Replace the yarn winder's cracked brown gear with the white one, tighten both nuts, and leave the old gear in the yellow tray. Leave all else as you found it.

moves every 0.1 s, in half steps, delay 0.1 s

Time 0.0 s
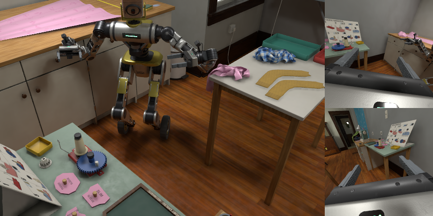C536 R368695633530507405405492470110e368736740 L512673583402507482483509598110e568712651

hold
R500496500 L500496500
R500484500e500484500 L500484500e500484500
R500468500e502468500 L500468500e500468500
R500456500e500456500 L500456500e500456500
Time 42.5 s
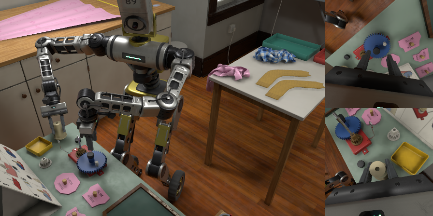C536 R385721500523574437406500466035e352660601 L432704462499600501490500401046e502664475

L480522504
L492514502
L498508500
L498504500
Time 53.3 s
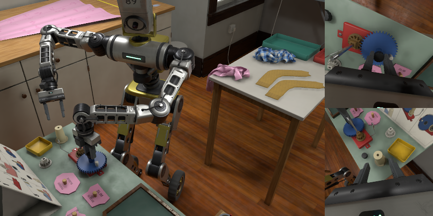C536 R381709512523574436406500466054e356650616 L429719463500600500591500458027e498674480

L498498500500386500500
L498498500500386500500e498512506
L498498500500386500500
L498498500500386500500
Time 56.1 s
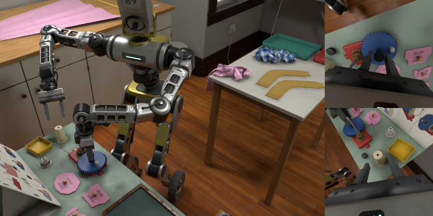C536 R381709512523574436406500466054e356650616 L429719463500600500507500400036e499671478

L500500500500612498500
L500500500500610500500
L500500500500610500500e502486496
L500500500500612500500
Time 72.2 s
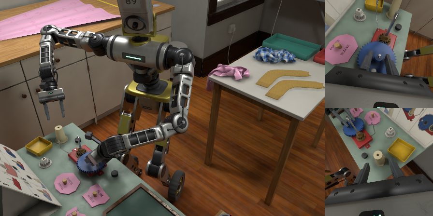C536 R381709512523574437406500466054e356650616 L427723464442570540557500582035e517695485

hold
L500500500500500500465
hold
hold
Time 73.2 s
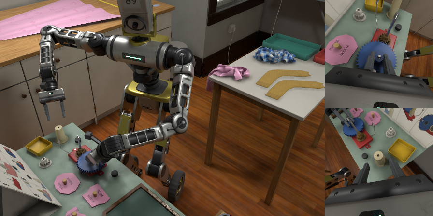C536 R383709511523574436406500466059e355651614 L427721464442570540557500582023e517694484

R550498460502506502497 L500426498
R564498451504506502500 L500408492
R572498445504506502500 L500404484
R573500441504508500500 L500424464
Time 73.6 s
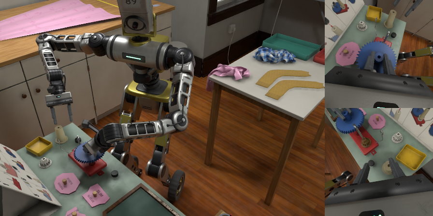C536 R396709501519576438405499470056e351660599 L427703462442571540557500582023e515687480

R571502441506508500500 L500452446
R562506445506508502500 L501480442
R550510452e515530412 L500500446
R538514462502504500500 L500508462
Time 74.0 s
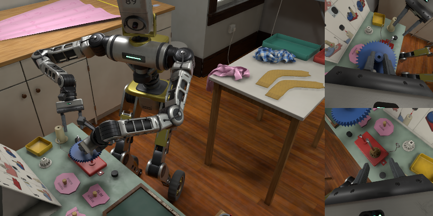C536 R409710489516578439403500475056e353670577 L428697451442570541557499582023e510678477

R526516470 L500506478
R514516480 L500502490
R506512490 L500500496
R502508496
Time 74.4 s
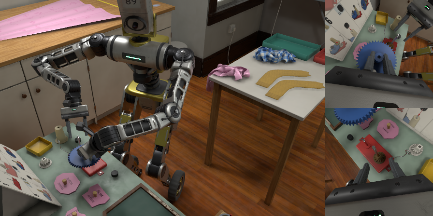C536 R413713484515578440403500476056e355673570 L428698448442570540557500582023e508676477

hold
R500500500
hold
R500500500
R500506496
R502514490
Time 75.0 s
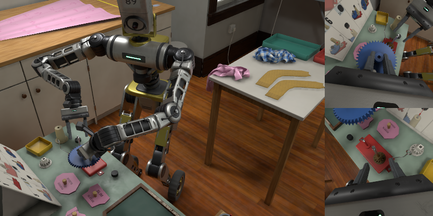C536 R413714484515578440403500476056e355673570 L427698448442570540557500582023e508676477

R506528480500498500500
R508540470500496500500
R508544466
R508540468
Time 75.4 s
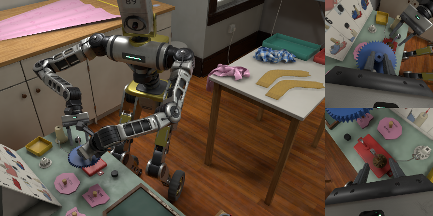C536 R414722478516578440403500474056e358677566 L428698448442570540557500582023e508676477

R506530478
R504518486
R502508492
hold
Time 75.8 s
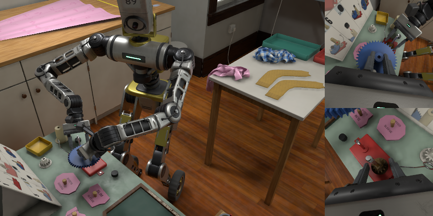C536 R415726475516578440403500474056e360680563 L428698448442570540557500582023e508676477

hold
R500500502500500500460
R500500502500500500460
R498500500500500500461
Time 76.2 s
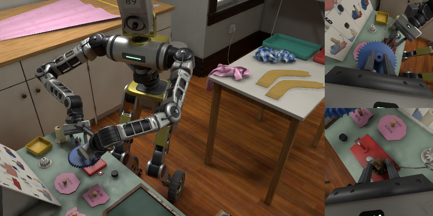C536 R415726475517578440404500474039e360680563 L428698448442570540557500582023e508676477

L500500500
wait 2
R498490500
R498474500
R498448500
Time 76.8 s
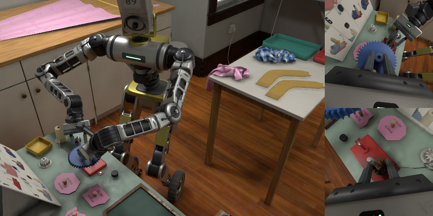C536 R415724475517578440404501474039e360679563 L428698448442570540557500582023e508676477

R498426500e490462490
R498410500
R498404500
R496412500
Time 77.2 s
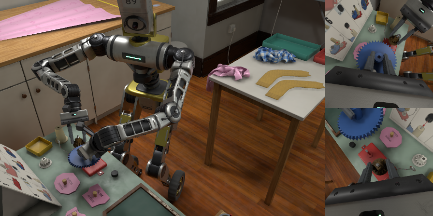C536 R415707475517578440404501474039e358671561 L428698448442570540557500582023e508676477

R490430502
R468454508
R442474513
R420496517
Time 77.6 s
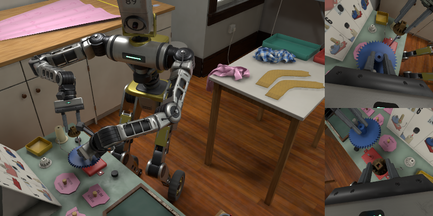C536 R409696476516578440403500474039e355666565 L428698448442570540557500582023e508676477

R408514519500502500500
R406528521
R408536521
R410546521
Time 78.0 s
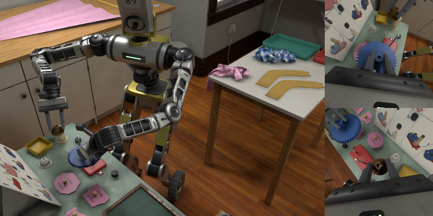C536 R389701481516578440403500475039e352665580 L428698448442570540557500582023e508676477

R412552519500502500500
R416556517
R424560517500502502500e500498530
R438556515e500498520
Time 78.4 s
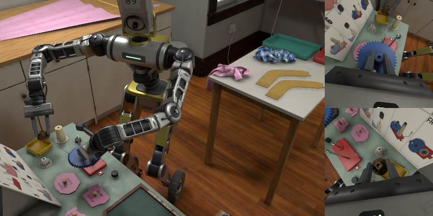C536 R371713485515578440403500475039e351665589 L428698448442570540557500582023e508676477

R452548512
R472536506
R488524504
R498512502
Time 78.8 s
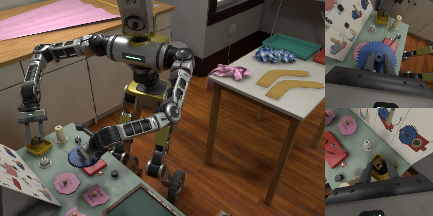C536 R364721486515578440403500476039e351665590 L428698448442570540557500582023e508676477

hold
hold
hold
R502504504
R502512508
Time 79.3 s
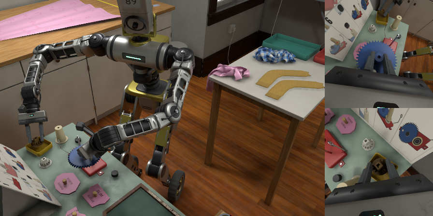C536 R364722487515578440403500476039e352666591 L428698448442570540557500582023e508676477

R500524508
R500532506
R500532502
R500522500
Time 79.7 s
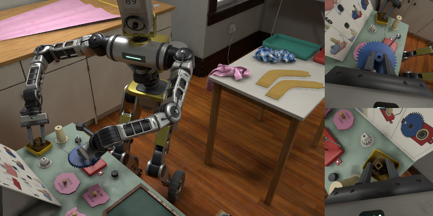C536 R364728488515578440403500476039e352667591 L428698448442570540557500582023e508676477

R500512500
R500508500500500500514
R500504500500500500507
hold
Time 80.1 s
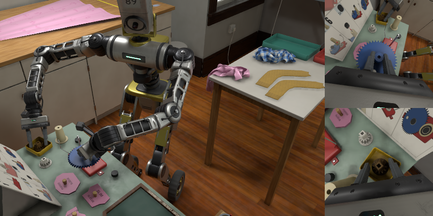C536 R364730488515578440403500476046e352668591 L428698448442570540557500582023e508676477

hold
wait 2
R498492506
R498482512
R500474512
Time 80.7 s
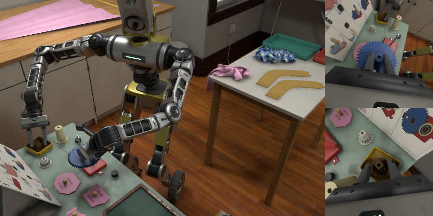C536 R364728489515578440403500476046e352667592 L428698448442570540557500582023e508676477

R504470506498498498510
R514468482494492498500
R526468460492486498500
R534470446490484496500
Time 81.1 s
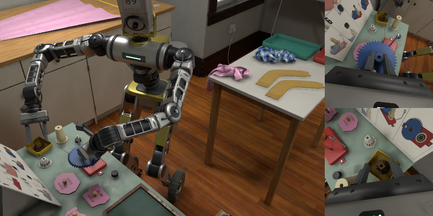C536 R367722486519576438404500471056e352666591 L428698448442570540557500582023e508676477

R537476442490486496500
R530486450492488498500
R522494460494492498500
R514502474496496498500
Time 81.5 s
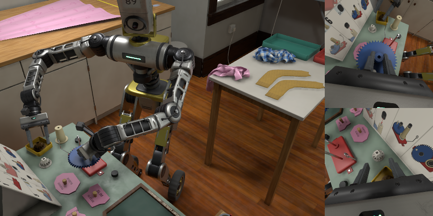C536 R373718475526572436407500462056e353670582 L428698448442570540557500582023e508676477

R508506486
R502506496
hold
hold
